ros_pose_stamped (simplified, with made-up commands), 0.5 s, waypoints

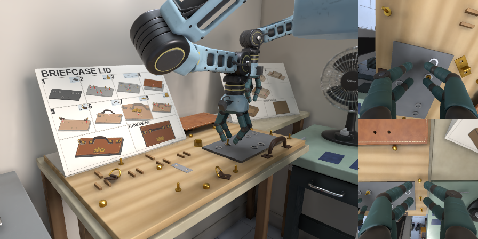R 393 -172 149, 0 0 -100, 0 -100 0, 20, tips 19 -18 131, 19 18 131, -19 18 131, -19 -17 131. L 291 63 69, 1 0 -100, 97 22 1, 21, tips 19 19 131, 19 -19 131, -19 -17 131, -19 18 131. Base. Camera -135 660 314, 72 -64 -26, -67 -75 -1
right_pose: {position: {x: 0.3933, y: -0.1722, z: 0.1487}, orientation: {x: 1.000, y: 0.000, z: -0.001, w: 0.000}}
right_gripper: {position: 0.0202}
right_thumb: {thumb_x: 0.0186, thumb_y: -0.0183, thumb_z: 0.1312}
right_index: {index_x: 0.0186, index_y: 0.0181, index_z: 0.1314}
right_middle: {middle_x: -0.0186, middle_y: 0.0181, middle_z: 0.1311}
right_ring: {ring_x: -0.0186, ring_y: -0.0175, ring_z: 0.1312}
left_pose: {position: {x: 0.2913, y: 0.0632, z: 0.0689}, orientation: {x: 0.623, y: 0.782, z: 0.001, w: 0.004}}
left_gripper: {position: 0.0211}
left_thumb: {thumb_x: 0.0185, thumb_y: 0.0185, thumb_z: 0.1314}
left_index: {index_x: 0.0186, index_y: -0.0187, index_z: 0.1311}
left_middle: {middle_x: -0.0186, middle_y: -0.0173, middle_z: 0.1308}
left_ring: {ring_x: -0.0186, ring_y: 0.0176, ring_z: 0.1308}
base: {forward: 0.0000, left: 0.0000, turn_left: 0.000}

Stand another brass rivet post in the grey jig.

right_pose: {position: {x: 0.3936, y: -0.1708, z: 0.1491}, orientation: {x: 1.000, y: -0.001, z: -0.001, w: 0.001}}
right_gripper: {position: 0.0205}
right_thumb: {thumb_x: 0.0186, thumb_y: -0.0180, thumb_z: 0.1312}
right_index: {index_x: 0.0186, index_y: 0.0184, index_z: 0.1315}
right_middle: {middle_x: -0.0186, middle_y: 0.0176, middle_z: 0.1315}
right_ring: {ring_x: -0.0186, ring_y: -0.0177, ring_z: 0.1314}
left_pose: {position: {x: 0.2199, y: 0.1513, z: 0.0569}, orientation: {x: 0.371, y: 0.929, z: -0.002, w: -0.001}}
left_gripper: {position: 0.0203}
left_thumb: {thumb_x: 0.0185, thumb_y: 0.0180, thumb_z: 0.1313}
left_index: {index_x: 0.0186, index_y: -0.0185, index_z: 0.1313}
left_middle: {middle_x: -0.0186, middle_y: -0.0171, middle_z: 0.1307}
left_ring: {ring_x: -0.0186, ring_y: 0.0183, ring_z: 0.1307}
